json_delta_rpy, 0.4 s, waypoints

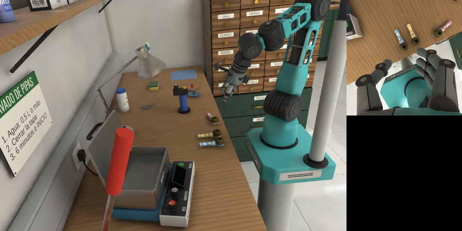R 259 0 268, 32 -23 -92, -36 -93 11, 42, tips 0 -30 121, 19 28 123, 0 28 123, -19 28 123. Camera 468 985 740, 1 -88 -48, -100 4 -9

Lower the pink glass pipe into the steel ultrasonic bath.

{"arm": {"position": {"x": 14.9, "y": -121.5, "z": -75.3}, "rotation": {"roll": -2.8, "pitch": -0.9, "yaw": -28.6}, "grip": 0.45, "thumb": {"thumb_x": 0.0, "thumb_y": -2.5, "thumb_z": 0.6}, "index": {"index_x": 0.0, "index_y": 3.3, "index_z": 0.4}, "middle": {"middle_x": 0.0, "middle_y": 3.3, "middle_z": 0.4}, "ring": {"ring_x": 0.0, "ring_y": 3.3, "ring_z": 0.4}}}
